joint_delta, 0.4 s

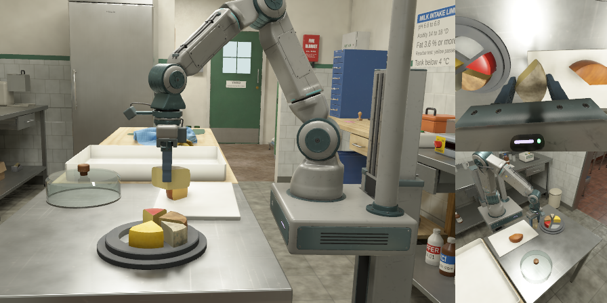R joints 19 22 47 116 -21 51 35, 460 151 113, 0 0 -100, 8 -100 0, 57. Torso joints 518. Camera 356 1150 345, -4 -98 -17, -100 3 3

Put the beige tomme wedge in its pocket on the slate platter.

R433610572393394578189497
